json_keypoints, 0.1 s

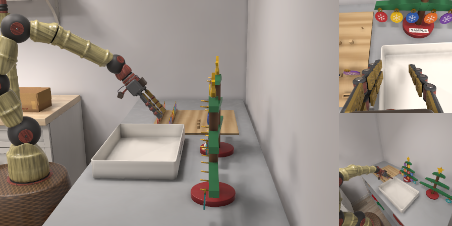R 588 48 977, 61 -19 -77, -29 -96 1, 56. Base. Camera 351 -1554 1410, 17 95 -26, 98 -18 -3
{"arm": {"points": [514.6, 70.9, 1068.5, 599.2, 84.4, 976.2, 577.1, 11.5, 976.8]}, "base": [0.0, 0.0, 0.000]}

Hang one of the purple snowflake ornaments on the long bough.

{"arm": {"points": [520.3, 125.9, 1061.3, 605.4, 140.4, 969.7, 584.0, 67.3, 969.9]}}
